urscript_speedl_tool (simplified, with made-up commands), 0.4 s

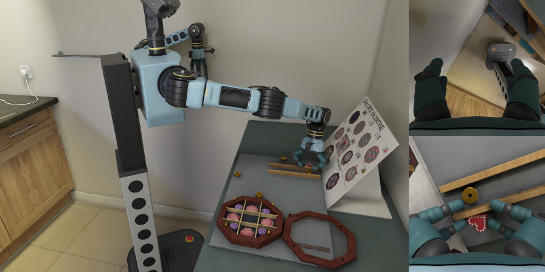R 388 648 973, -14 97 -20, -83 0 56, 37, tips 19 -27 111, 19 26 111, -19 26 111, -19 -26 110. L -44 378 1502, 0 100 0, 33 0 -94, 112, tips 19 66 131, 19 -66 131, -19 -66 131, -19 66 131. Base. Camera 662, -2 44 90, 100 4 0

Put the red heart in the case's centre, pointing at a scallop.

right: speedl(in_tool([-0.001, 0.001, 0.002, 0.00, 0.00, 0.00]), a=5)
right: rq_move(221)
right: set_thumb([0.000, 0.024, -0.003])
right: set_index([0.000, -0.027, -0.003])
right: set_middle([0.000, -0.026, -0.004])
right: set_ring([0.000, 0.028, -0.005])
left: speedl(in_tool([0.000, 0.000, 0.000, 0.00, 0.00, 0.00]), a=5)
left: rq_move(0)
left: set_thumb([0.000, 0.000, 0.000])
left: set_index([0.000, 0.000, 0.000])
left: set_middle([0.000, 0.000, 0.000])
left: set_ring([0.000, 0.000, 0.000])
set_base([0.000, 0.000, 0.000])
